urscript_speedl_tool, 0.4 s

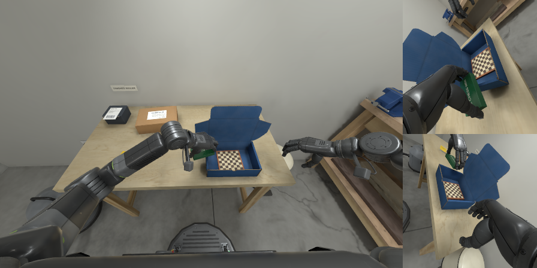R 381 479 291, -11 99 9, -77 -14 62, 64, tips 15 7 124, 21 86 125, 4 86 125, -13 87 121, -28 89 109. L 7 504 342, -5 97 24, -95 2 -32, 96, tips 15 10 124, 21 -104 125, 4 -101 126, -13 -101 122, -28 -98 105. Base. Head -1 48. Camera 1480, 0 74 67, 100 0 0

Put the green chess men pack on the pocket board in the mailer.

speedl(in_tool([0.000, 0.000, 0.000, 0.00, 0.00, 0.00]), a=5) # right
rq_move(86) # right
set_thumb([0.000, 0.000, 0.000]) # right
set_index([0.000, 0.000, 0.000]) # right
set_middle([0.000, 0.000, 0.000]) # right
set_ring([0.000, 0.000, 0.000]) # right
set_little([0.000, 0.000, 0.000]) # right
speedl(in_tool([0.066, -0.260, 0.007, 0.14, 0.01, 0.57]), a=5) # left
rq_move(35) # left
set_thumb([0.000, 0.000, 0.000]) # left
set_index([0.000, 0.000, 0.000]) # left
set_middle([0.000, 0.000, 0.000]) # left
set_ring([0.000, 0.000, 0.000]) # left
set_little([0.000, 0.000, 0.000]) # left
set_base([0.000, 0.000, 0.000])
set_head([0.00, 0.00])
